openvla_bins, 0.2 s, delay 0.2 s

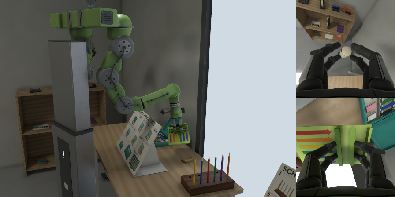R 183 184 1603, 16 91 38, 6 -39 92, 42, tips 19 -29 146, 18 29 146, -18 29 146, -18 -29 146. L -481 -355 2132, -11 48 87, 90 -32 29, 25, tips 18 21 147, 18 -20 147, -18 -20 147, -18 20 147. Base. Camera 1489, 0 -97 -24

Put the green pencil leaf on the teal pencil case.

117 128 164 122 113 130 55 128 128 128 128 128 128 128 128 128 128 128 128 128 128 128 128 128 128 51 128 128 128 128 128 128 128 128 128 128 128 128 128 128 128
